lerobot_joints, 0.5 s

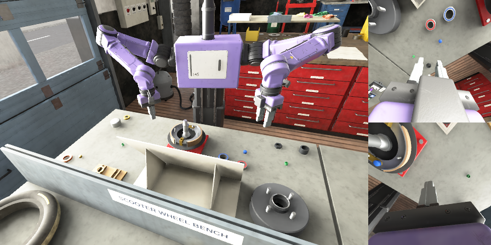R joints 156 61 21 137 -52 -79 -141, 360 -253 153, 1 1 -100, 62 -79 0, 0. L joints 128 56 58 113 -40 -100 20, 458 238 216, 0 1 -100, -87 -49 0, 33. Torso joints 820. Base. Camera 1104 50 672, -79 -16 -59, -15 99 -7
{"right_j1.pos": 156.2, "right_j2.pos": 61.1, "right_j3.pos": 21.4, "right_j4.pos": 136.5, "right_j5.pos": -52.2, "right_j6.pos": -79.4, "right_j7.pos": -140.7, "right_grip.pos": 0, "left_j1.pos": 128.5, "left_j2.pos": 56.0, "left_j3.pos": 57.5, "left_j4.pos": 113.1, "left_j5.pos": -40.0, "left_j6.pos": -100.3, "left_j7.pos": 20.2, "left_grip.pos": 35, "t1.pos": 819.5, "forward.pos": 0.0, "left.pos": 0.0, "turn_left.pos": 0.0}

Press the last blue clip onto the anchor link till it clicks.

{"right_j1.pos": 164.7, "right_j2.pos": 86.3, "right_j3.pos": 19.0, "right_j4.pos": 129.5, "right_j5.pos": -48.9, "right_j6.pos": -110.4, "right_j7.pos": -121.0, "right_grip.pos": 0, "left_j1.pos": 109.9, "left_j2.pos": 55.1, "left_j3.pos": 59.3, "left_j4.pos": 120.4, "left_j5.pos": -62.1, "left_j6.pos": -86.1, "left_j7.pos": -10.9, "left_grip.pos": 35, "t1.pos": 820.4, "forward.pos": 0.1, "left.pos": 0.0, "turn_left.pos": 0.0}
